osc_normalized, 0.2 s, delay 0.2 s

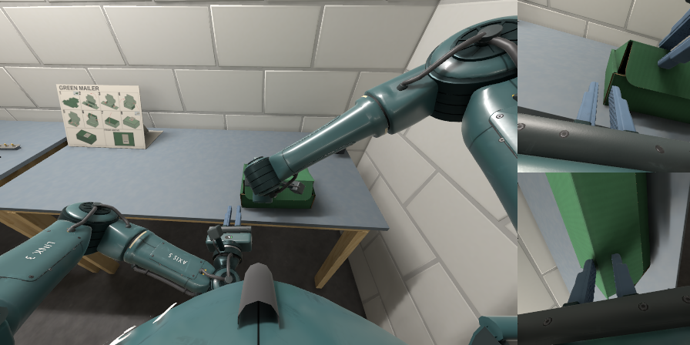R 491 -12 129, 66 -1 -75, -75 1 -66, 24. L 427 74 70, 100 0 -10, 1 -100 1, 16. Base. Head 0 42. Camera 113 0 511, 74 0 -67, 0 -100 0

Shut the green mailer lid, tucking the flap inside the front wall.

[-0.006, -0.001, 0.038, 0.000, 0.000, 0.000, -0.08, 0.019, 0.028, 0.036, 0.026, 0.014, -0.072, 0.99, 0.000, 0.000, 0.000, 0.000, 0.000]
